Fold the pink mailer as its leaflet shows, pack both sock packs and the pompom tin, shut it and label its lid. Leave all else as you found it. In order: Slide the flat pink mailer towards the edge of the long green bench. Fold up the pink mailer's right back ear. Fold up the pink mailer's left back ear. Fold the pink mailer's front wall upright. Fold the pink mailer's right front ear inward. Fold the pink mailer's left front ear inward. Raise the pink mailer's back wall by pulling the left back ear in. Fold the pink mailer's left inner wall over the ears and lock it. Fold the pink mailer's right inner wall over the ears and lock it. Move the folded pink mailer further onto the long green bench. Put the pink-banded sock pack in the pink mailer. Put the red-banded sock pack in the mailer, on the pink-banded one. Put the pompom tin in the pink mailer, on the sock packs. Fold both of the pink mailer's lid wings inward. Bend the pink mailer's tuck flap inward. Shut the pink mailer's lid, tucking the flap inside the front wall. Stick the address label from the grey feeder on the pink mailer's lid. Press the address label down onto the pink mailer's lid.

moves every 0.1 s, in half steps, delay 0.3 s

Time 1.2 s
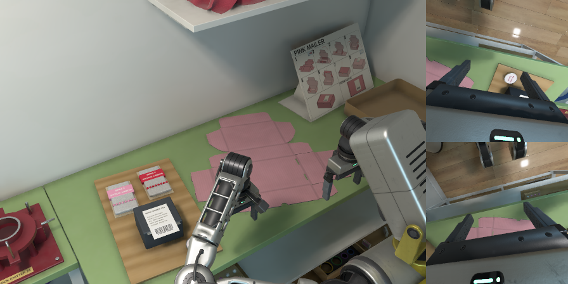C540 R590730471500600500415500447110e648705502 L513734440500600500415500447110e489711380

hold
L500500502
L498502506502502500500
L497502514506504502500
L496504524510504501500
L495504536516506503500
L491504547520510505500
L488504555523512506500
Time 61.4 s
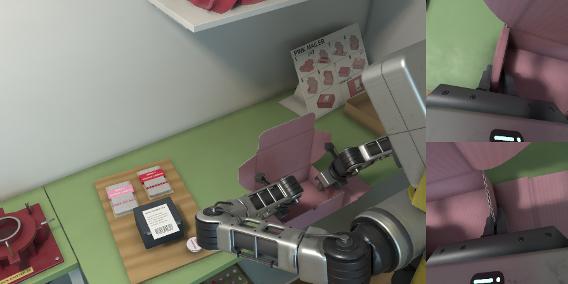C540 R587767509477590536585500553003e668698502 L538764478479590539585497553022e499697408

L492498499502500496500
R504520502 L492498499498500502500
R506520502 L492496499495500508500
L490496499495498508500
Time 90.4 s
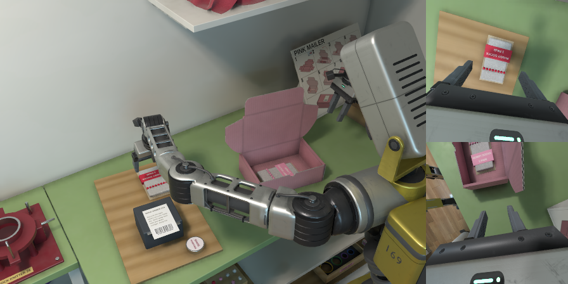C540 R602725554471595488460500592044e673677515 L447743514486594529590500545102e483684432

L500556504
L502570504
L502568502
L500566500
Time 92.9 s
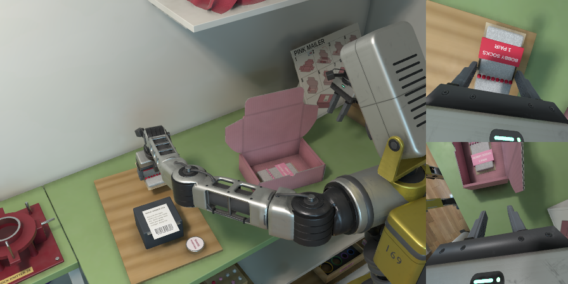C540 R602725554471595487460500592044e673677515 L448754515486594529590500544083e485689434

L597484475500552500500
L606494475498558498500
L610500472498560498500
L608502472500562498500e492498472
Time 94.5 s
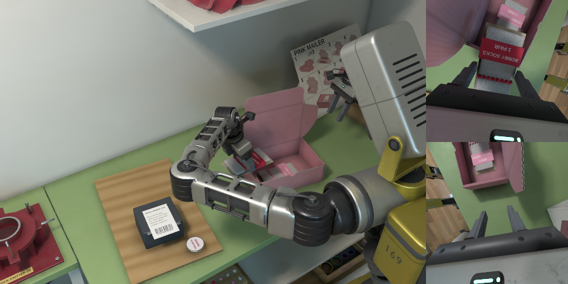C540 R602725554471595488460500592044e672677515 L523739511528595517553499415083e485684436

L573534537502500500500e549510549
L550564527
L525590512
L506596504
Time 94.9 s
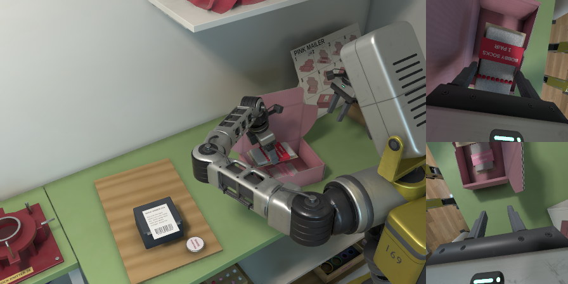C540 R602725554471595488460500592044e672677515 L546740523530595511536499407083e498684452

L498574500
L498542500
L500518500
L500506498500500500513
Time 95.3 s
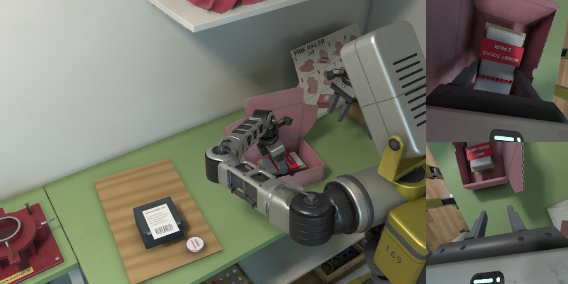C540 R602725554471595487460500592044e673677515 L553757526531594512536500407083e504693456

hold
hold
hold
hold
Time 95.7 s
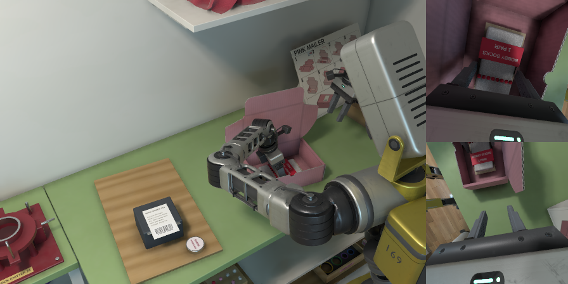C540 R602725554471595487460500592044e673677515 L553763526531594512536500407095e505696456

hold
L500452500
L498406498
L489392489
L476410472498502502480
L454446447496506504500
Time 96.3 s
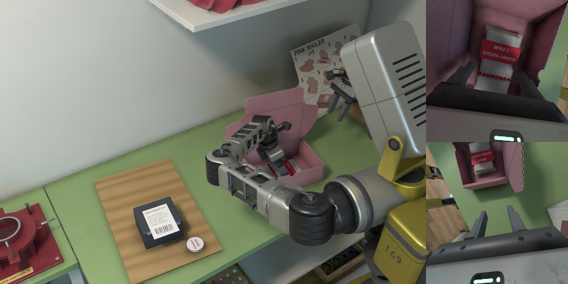C540 R602725554471595487460500592044e673677515 L553756526531594512536500407096e504694456

L435484424497512508500
L426504415497514510500
L426506413495514510500
L426506413495514510500e453484427
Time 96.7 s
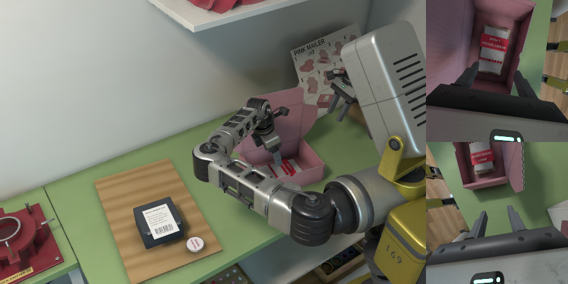C540 R602725554471595487460500592044e673677515 L546740518528595510533500406076e496684451

Re500496500 L424506413497514512500
L424506413497514512500
L424506413497516512500
L426508413497516510500
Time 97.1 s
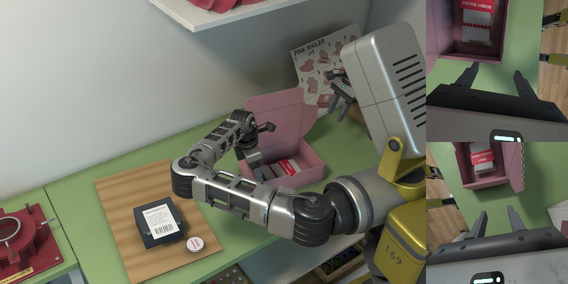C540 R602725554471595487460500592044e673677515 L531741501522597506525500403076e484682435

L426504415497514510500
L426504413497512512500
L424504415497514512500
L424506415497514512500
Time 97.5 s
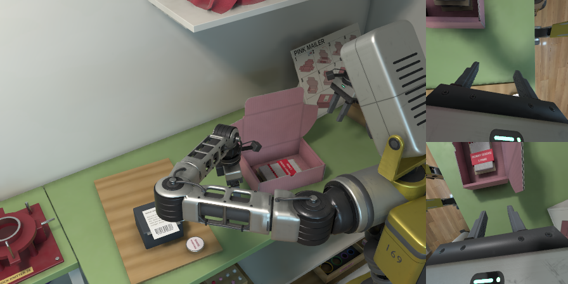C540 R602725554471595487460500592044e673676515 L513742480513599503512501401076e477680415

L426506415499514512500
L426504415499510510500
L430502423498508506500
L459502453
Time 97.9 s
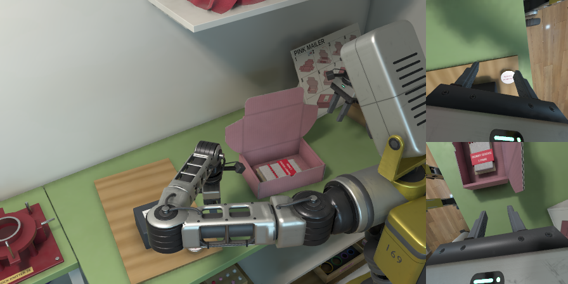C540 R602725554471595487460500592044e673676515 L496743461504600500502500400076e476680394

L487502485500500502500
L500500500
hold
hold
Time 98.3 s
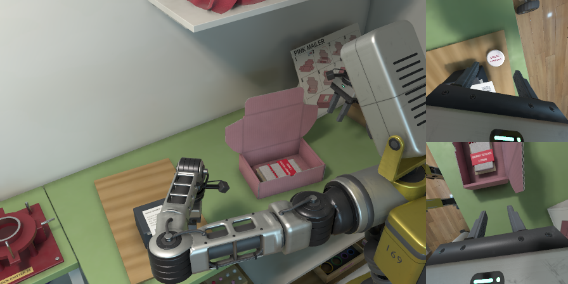C540 R602725554471595487460500592044e673676515 L485743447501600500497500400076e479679376

L498528502
L498556504
L500568502
L500566500
